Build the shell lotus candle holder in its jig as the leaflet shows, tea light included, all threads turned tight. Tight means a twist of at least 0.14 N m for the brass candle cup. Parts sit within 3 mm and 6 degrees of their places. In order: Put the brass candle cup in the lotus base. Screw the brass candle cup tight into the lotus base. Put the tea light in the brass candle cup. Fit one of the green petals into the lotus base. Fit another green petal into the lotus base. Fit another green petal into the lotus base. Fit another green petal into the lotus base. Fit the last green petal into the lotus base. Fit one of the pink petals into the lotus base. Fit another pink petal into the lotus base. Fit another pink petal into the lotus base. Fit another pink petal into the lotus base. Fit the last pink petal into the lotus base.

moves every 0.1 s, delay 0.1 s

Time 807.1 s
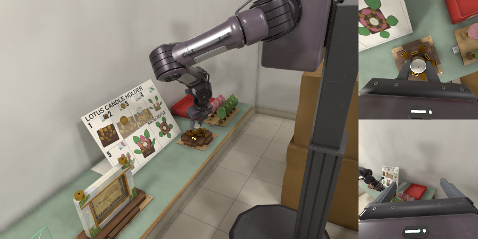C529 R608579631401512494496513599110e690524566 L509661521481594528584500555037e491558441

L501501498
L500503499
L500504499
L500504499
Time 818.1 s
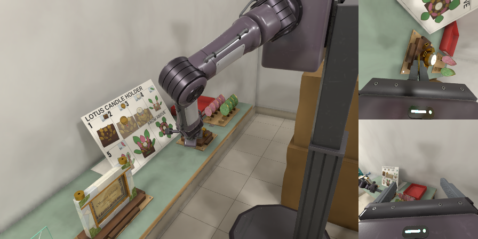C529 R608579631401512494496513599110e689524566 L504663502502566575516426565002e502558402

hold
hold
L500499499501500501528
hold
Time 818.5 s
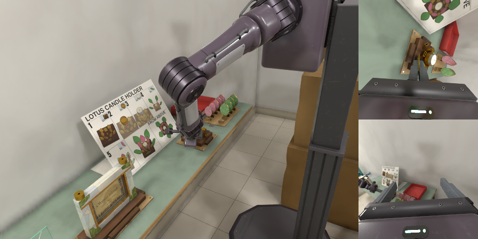C529 R609579631401512494496513599110e689524566 L504663502502566575517426565002e502558402

L500500499500500500500
hold
hold
hold
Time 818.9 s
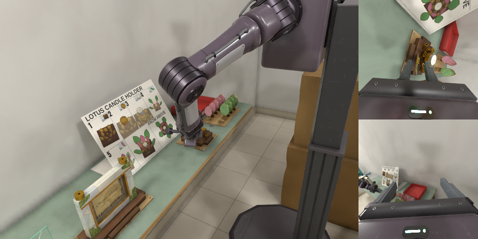C529 R608579631401512494496513599110e689524566 L504663502502566575517426565030e502558402

L503497495
L507492488
L511487480500500500494
L515483475500500501500
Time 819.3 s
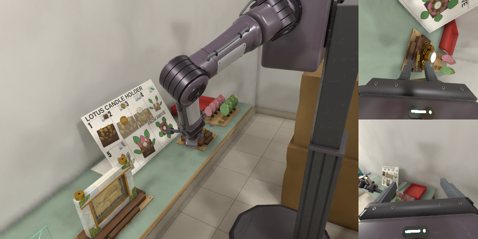C529 R608579631401512494496513599110e689524566 L508659496502566575517426565030e504555397

L519484486498500504500
L522489512495500508500
L524493533492501512500
L524494543491501515500
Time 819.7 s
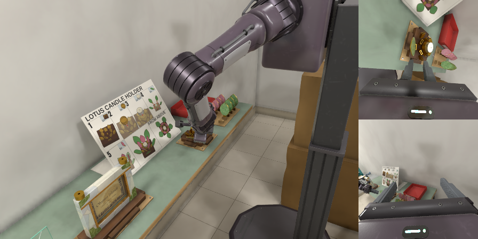C529 R609579631401512495496513599110e689524566 L516654501495571570525433570024e504555397

L523495545490501515500e483526546
L523495543490500515500e484527554
L523494543491500515500
L524494542491501515500
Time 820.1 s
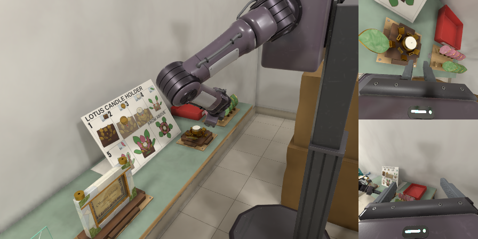C529 R608579631401512494496513599110e689524566 L526652521478578559540451578024e498567419

L523494542490501515500
L523494543490500515500
L523493543491500515500
L523493543491500515500
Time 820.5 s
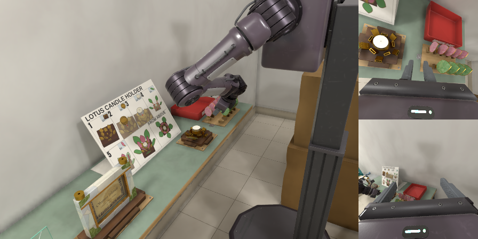C529 R608579631401512494496513599110e689524566 L537650543459578547550476583024e504582445

L523493542491500515500
L523493540491501514500
L520496533493501512500
L513501522495500508500
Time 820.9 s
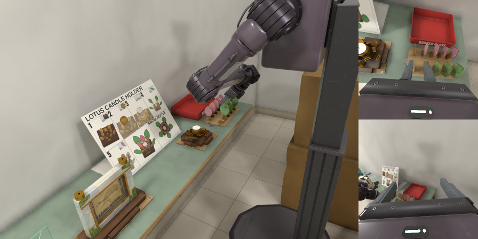C529 R609579631401512495496513599110e690523566 L546648558445574538553496585024e520589468

L507504511497500504500
L503502503
hold
hold
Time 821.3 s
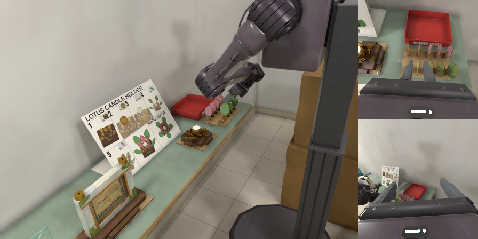C529 R608579631401512495496513599110e690523566 L548649562443574536553500585024e524589473

hold
hold
L500509500
L500518500501500501500
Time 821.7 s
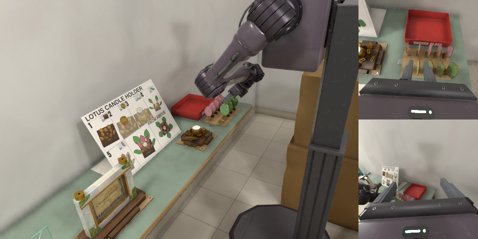C529 R609579631401512494496513599110e690523566 L548651562443574536553500585024e524589473

L500523499
L500523499
L501521498
L501516498
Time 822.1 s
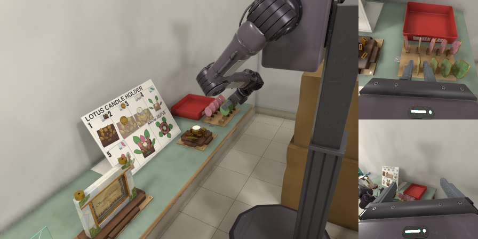C529 R608579631401512494496513599110e690523566 L547661562442573536553500585024e526589476

L501509498
L500503498500500500476
hold
L500500499
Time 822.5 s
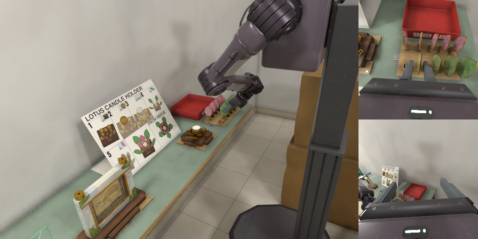C529 R609579631401512494496513599110e690523566 L547663562442573537553500585022e527589477

hold
hold
hold
L501497499
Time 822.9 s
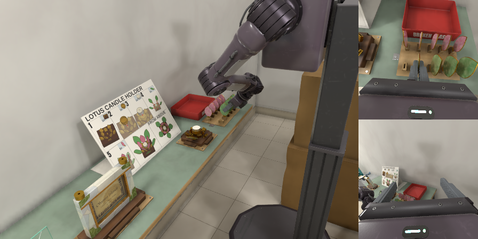C529 R609579631401512494496513599110e690523566 L547664562442573536553500585002e527589477

L500488499
L500478498
L497470497501502499500
L493467494501503497500
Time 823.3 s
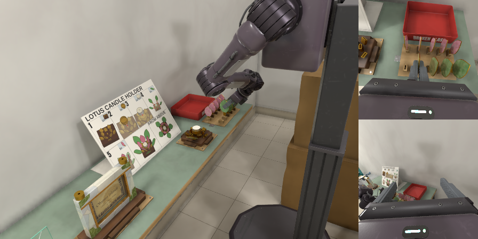C529 R609579631401511494496513599110e690523566 L547655562443573538554499584002e524588474

L480477487504508493500
L467490479507513490500
L459498474508516487500e451473444
L459500473508517486500e459469439
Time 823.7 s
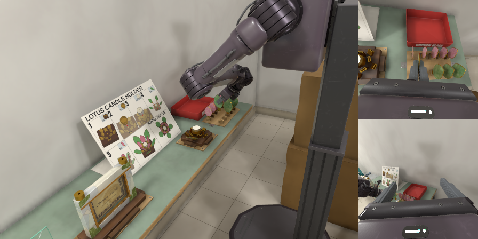C529 R608579631401511494496513599110e690523566 L535649554461576552566484573002e506581455

L460501473508517486500
L461500473508516486500
L460500474508516486500
L460500474508516487500
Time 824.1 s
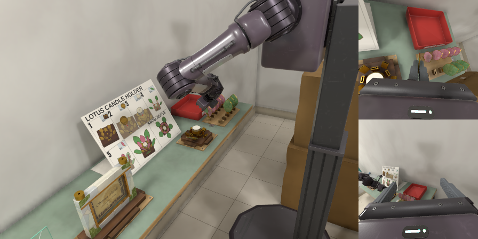C529 R609579631401511494496513599110e689524566 L517650542492574567576461552002e495567430

L459500473508516487500
L459499472508516486500
L458498473508516486500
L459498473508516487500
